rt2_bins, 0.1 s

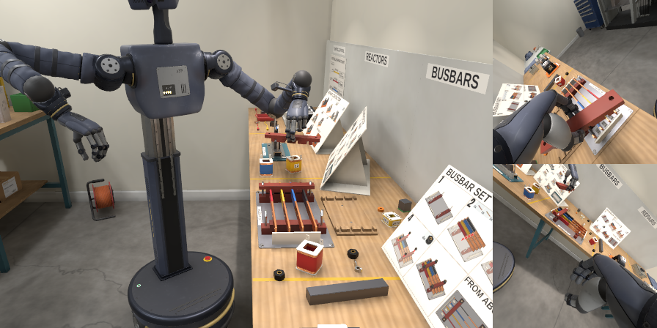R 369 -373 1122, 1 0 -100, 54 84 0, 25, tips 15 27 125, 21 67 125, 4 67 125, -13 67 121, -28 69 109. L 465 306 1083, 0 0 -100, -65 76 0, 25, tips 15 -25 124, 23 -65 126, 6 -65 125, -10 -43 56, -22 -41 51. Base. Camera 1439 -540 1464, -78 51 -36, 55 83 -1

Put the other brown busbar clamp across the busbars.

0 129 129 128 128 128 128 188 128 128 128 128 128 128 128 128 128 128 128 128 128 128 128 128 128 128 128 128 128 228 128 128 128 128 128 128 128 128 128 128 128 128 128 128 128 128 128 124
